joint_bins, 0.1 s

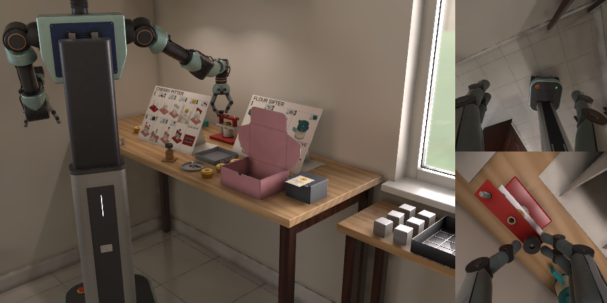R joints 17 55 53 52 -85 -108, 414 -677 150, 0 1 -100, 21 98 0, 30, tips 0 -25 145, 12 23 146, -12 23 146. L joints 13 -5 101 -5 -114 89, 472 211 159, 0 0 -100, 0 -100 0, 126, tips 0 75 145, 12 -74 147, -12 -74 147. Torso joints 901. Base. Camera -2021 75 796, 90 -29 -32, -31 -95 -1

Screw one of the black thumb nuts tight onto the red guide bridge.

128 128 128 128 128 84 61 128 128 128 128 128 128 128 128 128 128 128 128 128 128 128 255 128 128 128 128 128 128 128 128 128 128 128 128 128
